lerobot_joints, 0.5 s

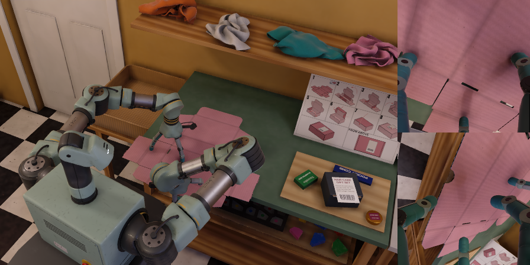R joints 102 15 -119 140 79 -104 161, 421 -58 47, 59 4 -81, 81 6 59, 89, tips 0 -52 147, 46 26 146, -45 26 147. L joints 92 20 -103 75 -114 96 -87, 578 118 16, -1 3 -100, -38 -93 -2, 142, tips 0 83 146, 71 -41 147, -71 -41 146. Torso joints 240. Base. Camera -377 -585 1237, 62 37 -69, 52 -85 2
{"right_j1.pos": 102.1, "right_j2.pos": 15.2, "right_j3.pos": -119.5, "right_j4.pos": 140.1, "right_j5.pos": 79.0, "right_j6.pos": -103.7, "right_j7.pos": 161.4, "right_grip.pos": 62, "right_thumb_x.pos": 0.0, "right_thumb_y.pos": -52.4, "right_thumb_z.pos": 146.6, "right_index_x.pos": 45.6, "right_index_y.pos": 26.3, "right_index_z.pos": 146.5, "right_middle_x.pos": -44.9, "right_middle_y.pos": 26.1, "right_middle_z.pos": 147.1, "left_j1.pos": 92.0, "left_j2.pos": 20.0, "left_j3.pos": -103.5, "left_j4.pos": 75.1, "left_j5.pos": -114.5, "left_j6.pos": 95.8, "left_j7.pos": -86.6, "left_grip.pos": 100, "left_thumb_x.pos": 0.0, "left_thumb_y.pos": 82.9, "left_thumb_z.pos": 146.2, "left_index_x.pos": 71.0, "left_index_y.pos": -41.1, "left_index_z.pos": 146.5, "left_middle_x.pos": -71.4, "left_middle_y.pos": -41.0, "left_middle_z.pos": 146.3, "t1.pos": 240.0, "forward.pos": 0.0, "left.pos": 0.0, "turn_left.pos": 0.0}

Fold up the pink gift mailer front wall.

{"right_j1.pos": 93.5, "right_j2.pos": 20.7, "right_j3.pos": -115.6, "right_j4.pos": 137.2, "right_j5.pos": 69.1, "right_j6.pos": -107.4, "right_j7.pos": 150.7, "right_grip.pos": 62, "right_thumb_x.pos": 0.0, "right_thumb_y.pos": -52.2, "right_thumb_z.pos": 146.6, "right_index_x.pos": 45.4, "right_index_y.pos": 26.3, "right_index_z.pos": 146.8, "right_middle_x.pos": -45.2, "right_middle_y.pos": 26.4, "right_middle_z.pos": 147.1, "left_j1.pos": 89.3, "left_j2.pos": 19.3, "left_j3.pos": -103.6, "left_j4.pos": 73.1, "left_j5.pos": -115.4, "left_j6.pos": 94.0, "left_j7.pos": -86.6, "left_grip.pos": 100, "left_thumb_x.pos": 0.0, "left_thumb_y.pos": 82.0, "left_thumb_z.pos": 146.6, "left_index_x.pos": 71.1, "left_index_y.pos": -41.1, "left_index_z.pos": 146.5, "left_middle_x.pos": -71.8, "left_middle_y.pos": -41.3, "left_middle_z.pos": 146.4, "t1.pos": 240.1, "forward.pos": -0.1, "left.pos": 0.0, "turn_left.pos": 0.0}
